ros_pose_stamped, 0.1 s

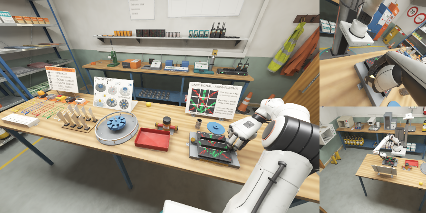R 504 -193 72, -4 5 -100, -55 83 6, 7, tips 38 57 173, 34 83 177, 9 89 179, -14 61 80, -31 59 72. Base. Camera 26 175 656, 79 18 -59, 23 -97 0
pose: {position: {x: 0.5035, y: -0.1929, z: 0.0720}, orientation: {x: 0.287, y: -0.957, z: -0.028, w: 0.012}}
gripper: {position: 0.0075}
thumb: {thumb_x: 0.0378, thumb_y: 0.0574, thumb_z: 0.1726}
index: {index_x: 0.0342, index_y: 0.0831, index_z: 0.1770}
middle: {middle_x: 0.0095, middle_y: 0.0893, middle_z: 0.1785}
ring: {ring_x: -0.0139, ring_y: 0.0609, ring_z: 0.0796}
little: {little_x: -0.0310, little_y: 0.0594, little_z: 0.0724}
base: {forward: 0.0000, left: 0.0000, turn_left: 0.000}

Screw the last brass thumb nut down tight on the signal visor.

pose: {position: {x: 0.5067, y: -0.1915, z: 0.0722}, orientation: {x: 0.287, y: -0.957, z: -0.028, w: 0.009}}
gripper: {position: 0.0131}
thumb: {thumb_x: 0.0328, thumb_y: 0.0524, thumb_z: 0.1736}
index: {index_x: 0.0332, index_y: 0.0851, index_z: 0.1760}
middle: {middle_x: 0.0095, middle_y: 0.0933, middle_z: 0.1785}
ring: {ring_x: -0.0139, ring_y: 0.0609, ring_z: 0.0806}
little: {little_x: -0.0310, little_y: 0.0594, little_z: 0.0734}
base: {forward: -0.0001, left: -0.0001, turn_left: 0.000}
